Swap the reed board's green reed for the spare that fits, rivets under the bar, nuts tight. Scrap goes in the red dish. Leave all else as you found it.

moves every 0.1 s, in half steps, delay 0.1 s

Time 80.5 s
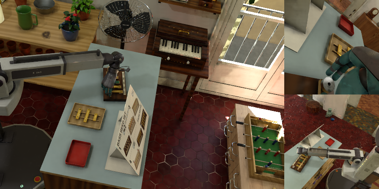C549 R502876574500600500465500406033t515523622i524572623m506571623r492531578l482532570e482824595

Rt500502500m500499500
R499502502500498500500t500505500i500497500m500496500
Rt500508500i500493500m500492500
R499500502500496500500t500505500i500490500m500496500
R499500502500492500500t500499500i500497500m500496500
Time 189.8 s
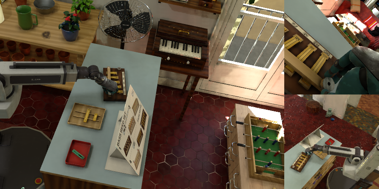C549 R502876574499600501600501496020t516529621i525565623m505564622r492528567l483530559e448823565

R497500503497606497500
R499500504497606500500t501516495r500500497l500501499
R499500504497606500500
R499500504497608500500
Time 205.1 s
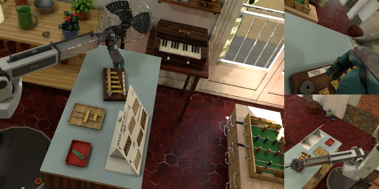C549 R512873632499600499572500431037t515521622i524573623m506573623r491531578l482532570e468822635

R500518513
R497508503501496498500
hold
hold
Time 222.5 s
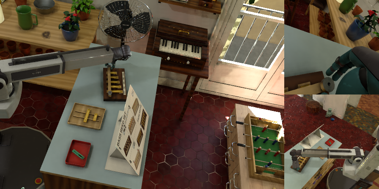C549 R497876633500600500425500566033t515524622i524572623m506571623r491531578l482532570e495824608

Rt500505500i500497500m501495500
R496502502500502500500t500508500i500493500
Rt500504500i500490500m500495500
R499500502500504500500t500499500i500497500m500495500
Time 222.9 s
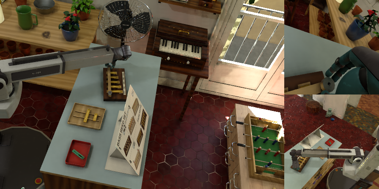C549 R497876633500600500426500567023t514528622i524566623m507566623r491531578l482532570e495824608

R499500502500508500500t501501500i500501500m500499500
R499502502500520500500t502509497i499498499m499497498r500500498l500500499
R499502502498554499500t502515496i499493499m499493497r500499496l501499496
R497502500498588499500t502513496
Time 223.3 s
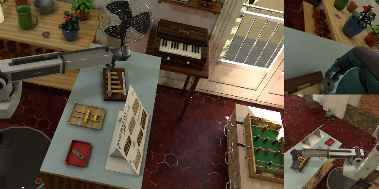C549 R497876633500600500440500580021t514529621i524566623m506565623r491531577l482532568e492824605

R494502501500604500500r500499496l502500496
R496502502501608498500t502514496i498492498m500493498r500499496l502500496
R497502500500610497500t503516495m500492497r500499496l501500496
R497502500500610497500t504517494i498492498r500499496l501499496
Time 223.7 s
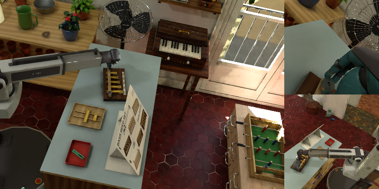C549 R497876633499600500512501599020t513529621i524565623m506564623r492530572l484531563e473824596

R496502502500610497500r500499496l500499496
R496502502500610497500r500499496l500500496
R495502503500610497500t503516495r500499496
R495502503498610499500i499490498r500500496l500500498
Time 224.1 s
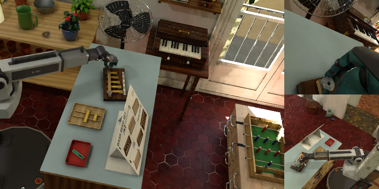C549 R497876633499600500579501561020t514530621i524566623m506564622r492528568l483531558e454824601

R496502505498610499500
R497500503497610497500r500500497
R497500503497610497500
R497502503497610497500
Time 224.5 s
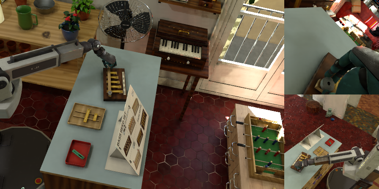C549 R496876633499600501599501488020t513530621i524565623m506565622r492528565l483531556e448824618

R499502504496610499500
R499500504497610500500
R499500504497610500500
R500502503497610500500
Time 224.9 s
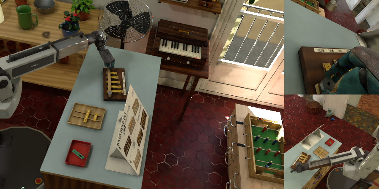C549 R496876633500600502561501421020t513530622i524565623m506564622r492528565l483531556e456824637

R500502503496610502500
R500500503497604503500
R500500503497566503500
R499500502499526502500t505517494m500493497r500501498
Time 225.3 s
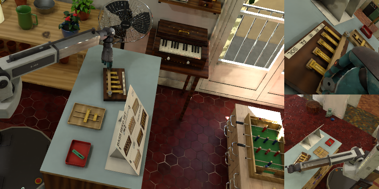C549 R496876633500600501499501400020t513530622i524565623m506565623r492528565l483531556e472825646

hold
Rt505514496i498492498m500494498
Rt504511497i498494498m500496499r500500498
hold
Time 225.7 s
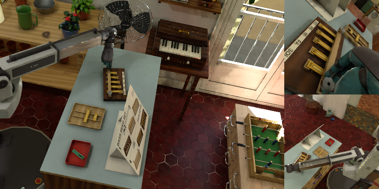C549 R496876633500600501497501400021t514529622i524565623m506565623r492529564l483531556e473825646

Rt502506498i499497499m500498499r500500499
Rt500501500i501500501m500499500r500500501
R499502502498494499500t499500500m500500499
R499502502498488499500t500499500i500501500m500501500
R499502502500464500500r500500499
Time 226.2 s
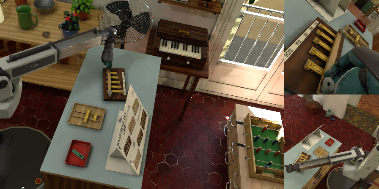C549 R496876633500600500499500400023t513528622i524566623m506566623r492529565l483531557e472825646

R499502502500428500500t501499500i500501500m500501500r500500499
R496502502500402500500t501496500i500505500m500505500r499500500
R494500501500392500500t501495500i500505500r500500504l500499505
R496500502501390498500t501497500r499502509l500500508
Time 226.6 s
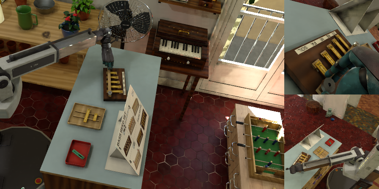C549 R496876633499600500550501414030t514525622i524570624m506569623r492529565l483531557e457824638

R497500500501390498500i500501499l500500506
R497502500501390498500r499501506l499502508
R497500500501390498500t500501500r500501503
R496500502503390497500r500501503l500501505
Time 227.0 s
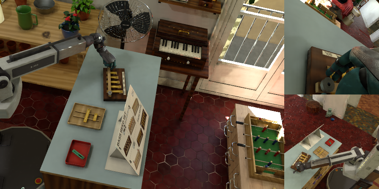C549 R496876633498600499597501475034t515523622i524571623m506571623r491530575l482531566e448824620

R497500500504390498500r500501502l500501502
R498500499503390500500l500501502
R500500500503390500500l500501502
R500500503503390500500
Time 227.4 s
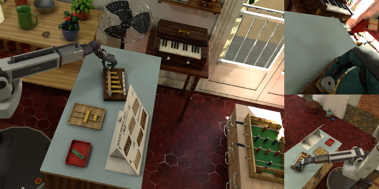C549 R496876633499600498586502552033t515524622i524571623m506571623r491531578l482532569e454824602

R500500503504390501500
R500500503504390501500
R500498503503390503500
R499498504503390503500
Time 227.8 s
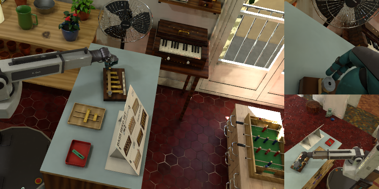C549 R497876633501600499524501597033t515524622i524571623m506571623r491532578l482532570e471824596

R500500503503390503500
R499500502500390503500
R499500502500390503500
R499500504500412503500
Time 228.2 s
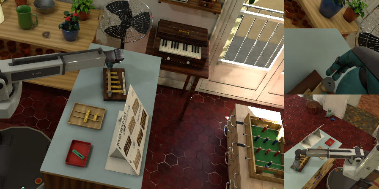C549 R497876633501600500448501585033t515524622i524571623m506571623r491532578l482532570e491824604

R499500504500454503500
hold
hold
hold
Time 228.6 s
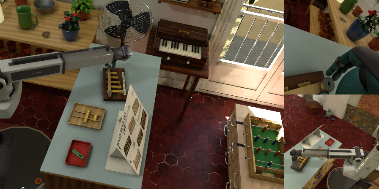C549 R497876633500600501425500566033t515524622i524571623m506571623r491532578l482532570e495824608

Rt500504500i500498500m500497500
R499502502499502502500t500505500i500494500m500493500
Rt500505500i500491500m500495500
R497502500500504500500t500505500i500496500m500495500
R496502502498510499500t500505500i499500500m500499500
